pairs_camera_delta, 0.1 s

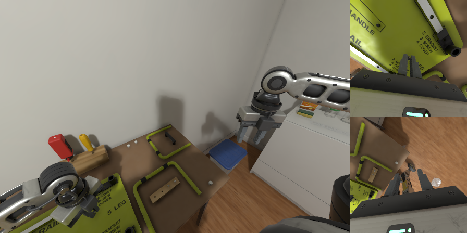R 258 81 413, -1 83 55, 99 6 -8, 46. L -280 325 398, 0 83 55, 29 -53 80, 8. Base. Head -25 34. Camera 561, 0 -83 -55

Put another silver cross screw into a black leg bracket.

R: position x=+0 y=+0 z=+0 rotation rx=-0.1 ry=+0.0 rz=+0.0 | L: position x=-59 y=+13 z=-20 rotation rx=+0.1 ry=-7.9 rz=-5.2 grip=-8 | base forward=+0 left=+0 turn_left=+0.0
